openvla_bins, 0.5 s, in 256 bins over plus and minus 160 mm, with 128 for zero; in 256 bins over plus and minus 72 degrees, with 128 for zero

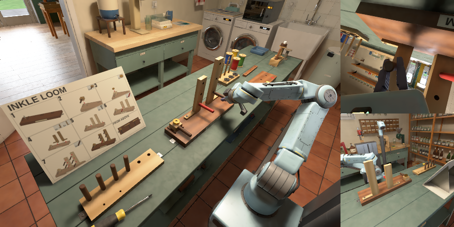R 277 -76 890, -25 4 97, -63 75 -19, 14. Camera 601, 5 -76 -65

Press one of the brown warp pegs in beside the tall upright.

124 125 131 128 128 128 0
